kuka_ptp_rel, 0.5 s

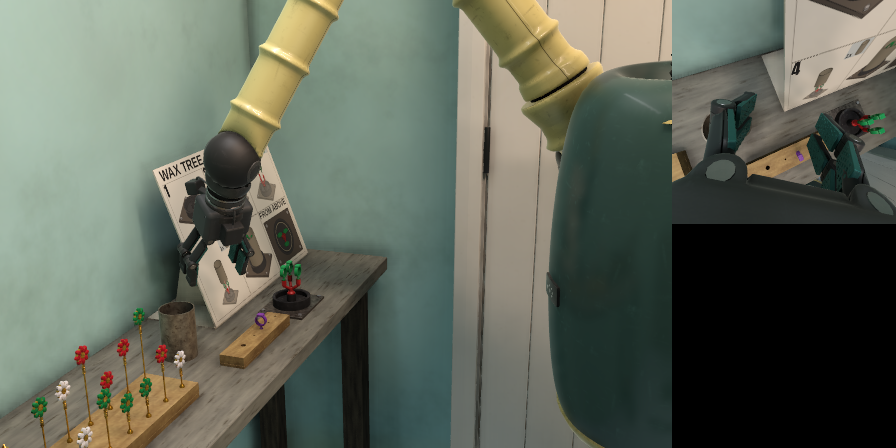R joints 148 7 8 118 110 37 120, 704 -284 135, 25 -40 -88, -84 -54 0, 78. Torso joints 545. Camera 461 1006 608, 2 -95 -30, -100 -2 -2

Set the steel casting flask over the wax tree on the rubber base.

PTP_REL {A1 -2.68, A2 -0.61, A3 3.84, A4 -2.78, A5 -5.78, A6 -4.79, A7 -9.47}
